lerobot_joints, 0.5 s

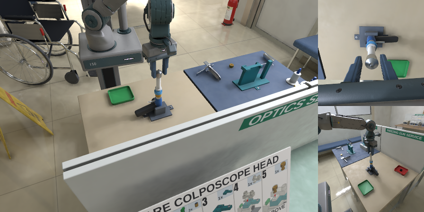R joints -62 49 -73 86 47 80 154, 575 191 216, 0 0 -100, 21 -98 0, 35. Torso joints 486. Base. Camera 1160 16 676, -66 20 -72, 28 96 1
{"j1.pos": -62.2, "j2.pos": 49.3, "j3.pos": -73.0, "j4.pos": 85.8, "j5.pos": 47.3, "j6.pos": 80.2, "j7.pos": 154.4, "grip.pos": 32, "t1.pos": 485.6, "forward.pos": 0.0, "left.pos": 0.0, "turn_left.pos": 0.0}

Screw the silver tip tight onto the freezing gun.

{"j1.pos": -57.8, "j2.pos": 41.5, "j3.pos": -60.2, "j4.pos": 86.1, "j5.pos": 36.4, "j6.pos": 73.8, "j7.pos": 97.4, "grip.pos": 32, "t1.pos": 484.9, "forward.pos": 0.0, "left.pos": 0.0, "turn_left.pos": 0.0}
